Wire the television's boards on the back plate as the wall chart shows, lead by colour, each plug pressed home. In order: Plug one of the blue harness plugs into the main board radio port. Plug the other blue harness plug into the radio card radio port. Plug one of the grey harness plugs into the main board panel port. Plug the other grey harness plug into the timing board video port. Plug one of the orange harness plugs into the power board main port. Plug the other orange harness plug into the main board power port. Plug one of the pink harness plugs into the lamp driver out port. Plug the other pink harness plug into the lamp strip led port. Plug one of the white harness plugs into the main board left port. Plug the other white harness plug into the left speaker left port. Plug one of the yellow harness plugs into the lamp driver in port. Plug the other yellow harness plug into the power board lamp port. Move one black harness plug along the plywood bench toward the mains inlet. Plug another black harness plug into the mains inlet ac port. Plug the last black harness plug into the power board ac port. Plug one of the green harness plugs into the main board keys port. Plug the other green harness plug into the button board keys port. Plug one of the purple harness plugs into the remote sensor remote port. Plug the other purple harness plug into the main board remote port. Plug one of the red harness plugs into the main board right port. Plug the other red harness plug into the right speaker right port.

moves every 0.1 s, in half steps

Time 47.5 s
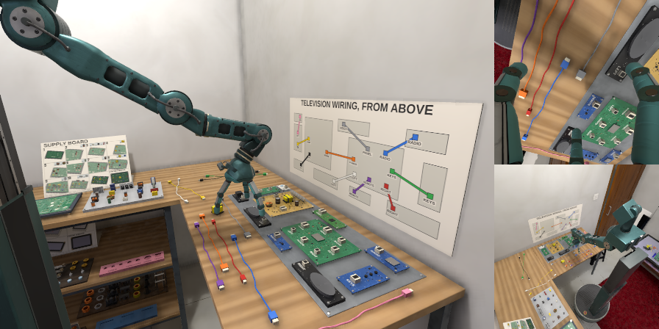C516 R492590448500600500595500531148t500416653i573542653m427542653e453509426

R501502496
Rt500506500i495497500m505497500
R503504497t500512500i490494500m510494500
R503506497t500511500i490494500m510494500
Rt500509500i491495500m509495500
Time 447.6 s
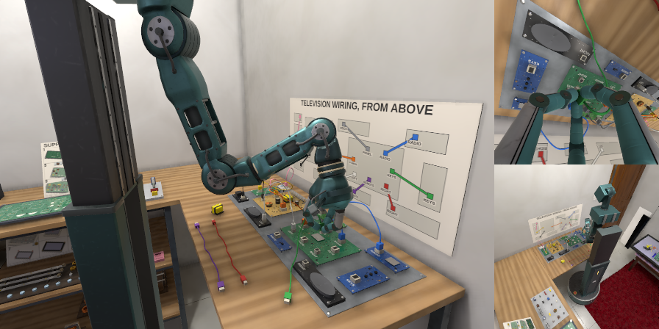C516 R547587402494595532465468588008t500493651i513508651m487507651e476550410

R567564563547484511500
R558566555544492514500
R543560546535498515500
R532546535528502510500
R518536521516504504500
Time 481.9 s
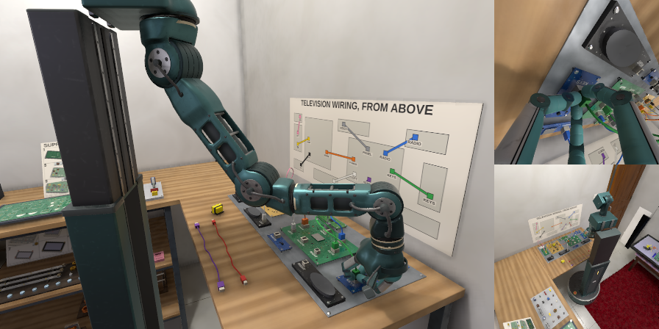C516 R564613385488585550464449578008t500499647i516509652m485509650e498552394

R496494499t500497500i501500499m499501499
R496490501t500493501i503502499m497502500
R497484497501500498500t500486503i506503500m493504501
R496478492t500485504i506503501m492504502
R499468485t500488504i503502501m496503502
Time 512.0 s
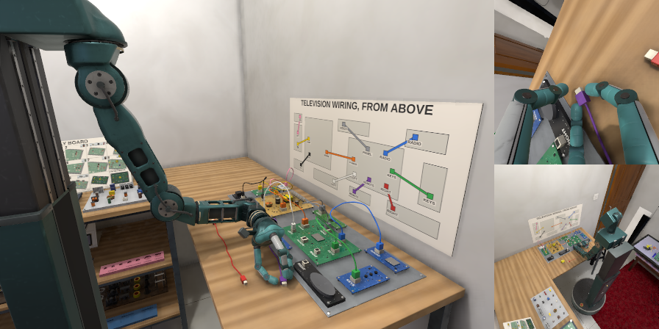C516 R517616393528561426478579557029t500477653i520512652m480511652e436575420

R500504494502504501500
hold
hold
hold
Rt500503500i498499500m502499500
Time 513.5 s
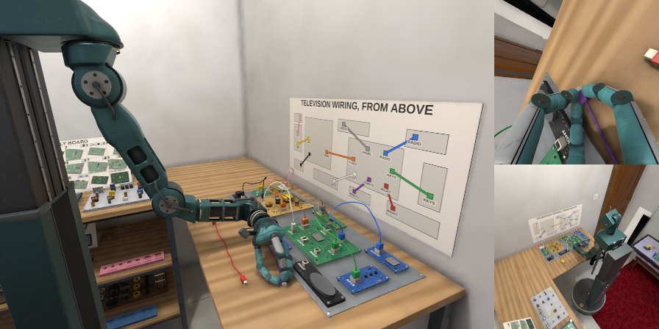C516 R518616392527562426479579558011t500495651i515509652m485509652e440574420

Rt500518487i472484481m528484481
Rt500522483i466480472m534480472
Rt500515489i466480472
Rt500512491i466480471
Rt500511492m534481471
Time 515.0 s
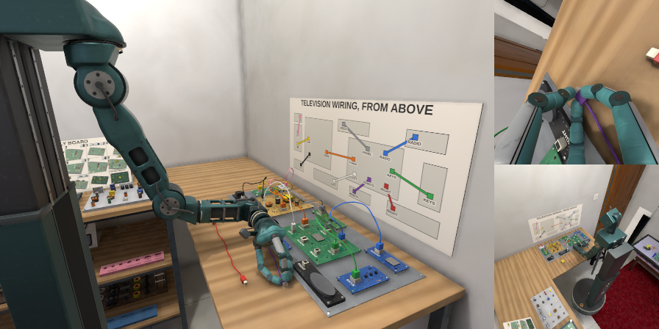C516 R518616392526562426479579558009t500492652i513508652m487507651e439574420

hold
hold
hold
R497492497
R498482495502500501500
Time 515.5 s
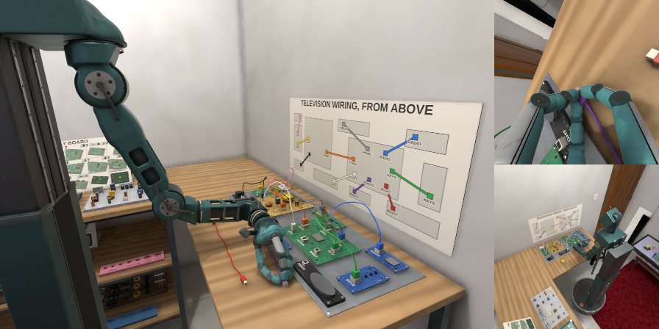C516 R518615392526562426479579558007t500495651i513508652m487507651e438574420

R499470497508500501500
R497466503518498504500
R495462509534498510500
R493460514552496515500
R496458518561494518500
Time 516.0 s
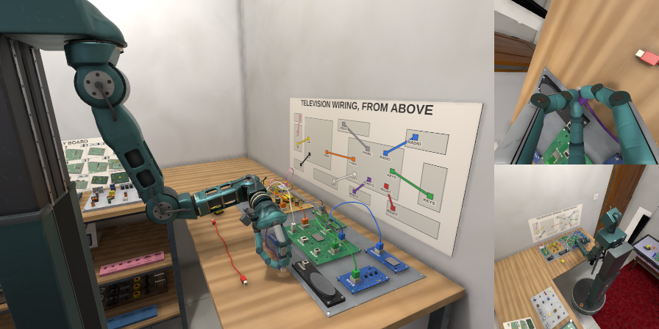C516 R517606396522582448472557577007t500495651i513508652m487507651e434575417

R495460519565492520500
R499466525565494520500
R504476531565494520500
R508488535565492520500
R510494538567492520500
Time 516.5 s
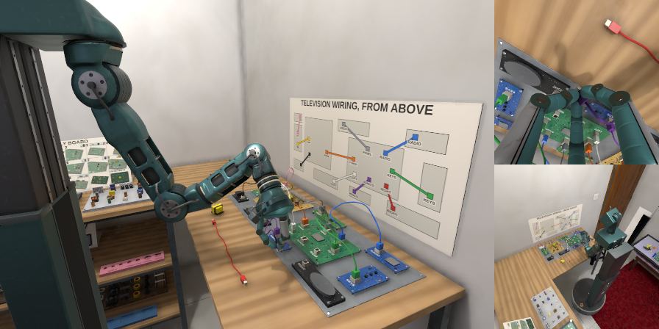C516 R517600406508600503461501592007t500495651i513508652m487507651e444572413

R509498539567494520500
R513500541565494520500
R528510546562494516500
R545518553557494514500
R555524554546496513500
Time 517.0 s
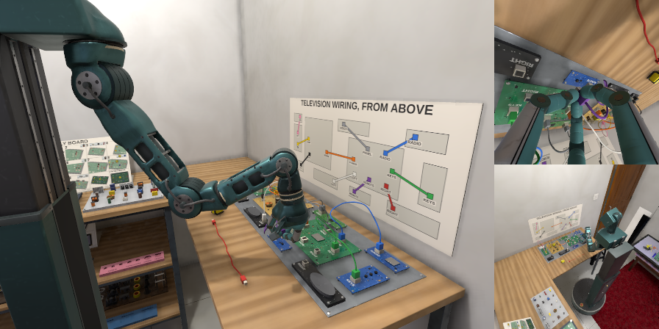C516 R524601420491584554461447575007t500495651i513508652m487507651e457566405

R560524552537496509500
R558520545522498504500
R555516537508500501500
R542512530
R525506524
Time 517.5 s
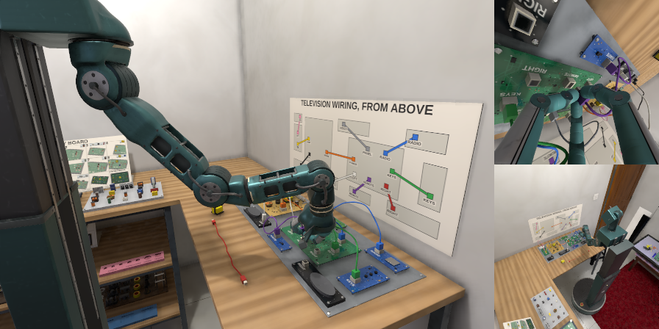C516 R541607429486575565463435567007t500495651i513508652m487507651e470556406

R509504516
R501504509
hold
hold
hold
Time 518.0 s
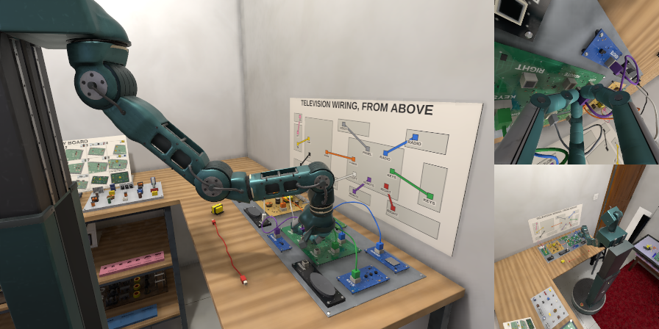C516 R541609431485575564463436567007t500495651i513508652m487507651e472554407

hold
hold
hold
hold
hold
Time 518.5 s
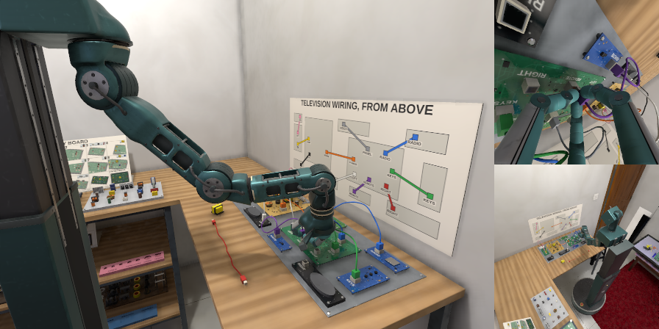C516 R540610431484575564464435567007t500495651i513508652m487507651e472554407

hold
hold
hold
hold
hold
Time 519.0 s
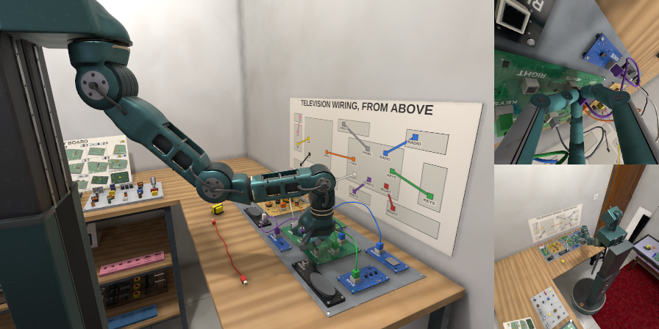C516 R540610430484575564464435567007t500495651i513508652m487507651e472554407

R509474499497502490500
R513472498495502490500
R515472499496502488500
R515474499496502488500
hold
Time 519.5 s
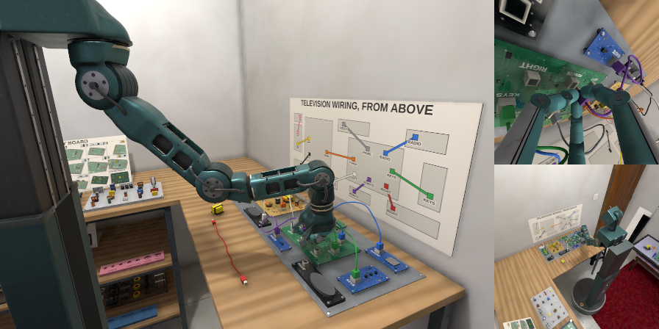C516 R542608431487578562464438570007t500495651i513508652m487507651e471554408

hold
R507480498
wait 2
R507484498499502491500
R506488500498502489500
R506490500498502489500
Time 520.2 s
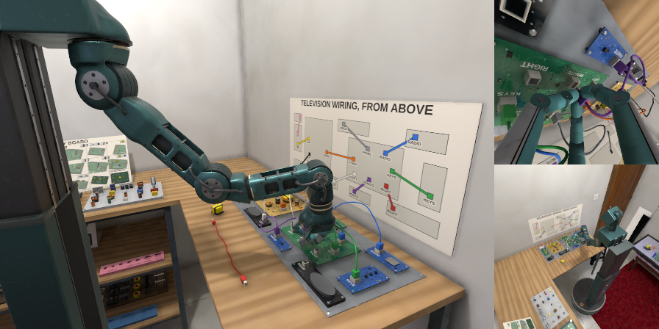C516 R542609431489578561463440571007t500495651i513508652m487507651e471555408

R504492499
R505492498
R505492498
R505490498
R505488498498500493500
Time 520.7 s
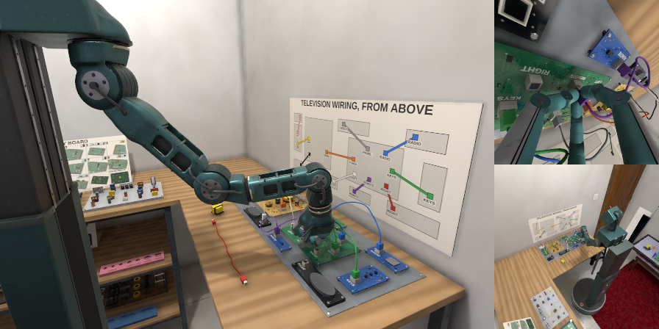C516 R542611431489579561463440571007t500495651i513508652m487507651e470556408

R505486498
hold
hold
R505488498
R506492500498500493500
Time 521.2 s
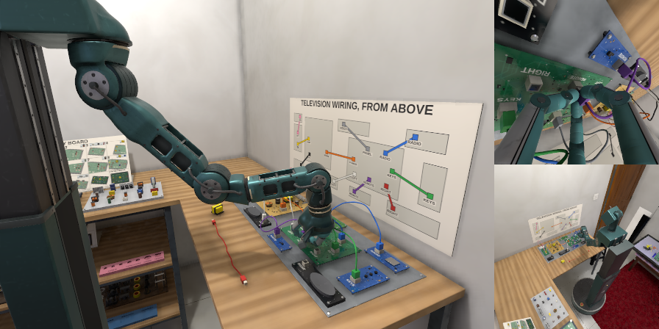C516 R542611431489579560463440571007t500495651i513508652m487507651e470556409

R506494502496500492500
R506496502495500492500
R506498502495500492500
R506500502
R505502504496500492500t500504497
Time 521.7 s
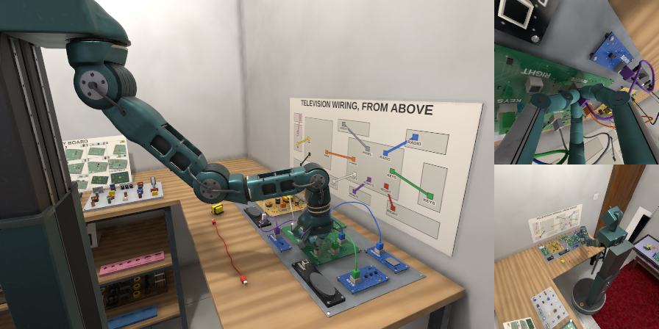C516 R542612431490581558463443573006t500497650i513508651m487507651e470556409

R505502504496500492500t500505497
R505500504496500492500t500505497
hold
Rt500503499
Rt500502500
hold
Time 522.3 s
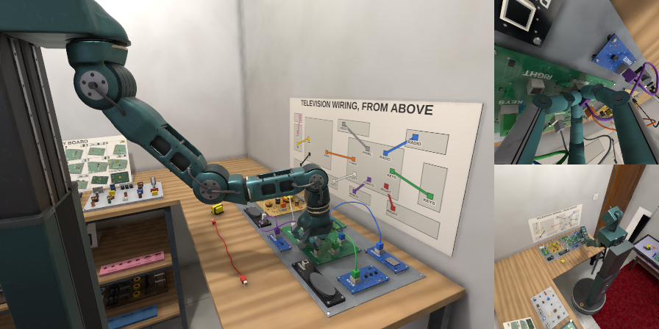C516 R542613431491582557462444574004t500499649i513508651m487507651e469556410

R505496504t500481505i496498499m504498500
R506490502t500475504i507504501m492505502
R506486500500500494500t500469504i508505501m491505502
R507480498t500485501i508505501m492505501
R508476495t500489503i503502501m496502500
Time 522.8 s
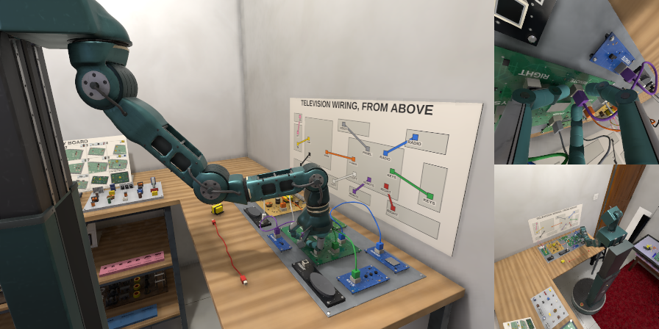C516 R541613432490582557463444574031t500479650i521512653m478512653e469557410

R509476493t500491504i499500500m501500500
R511474493
R510472489
R512464485
R509454480t500504500
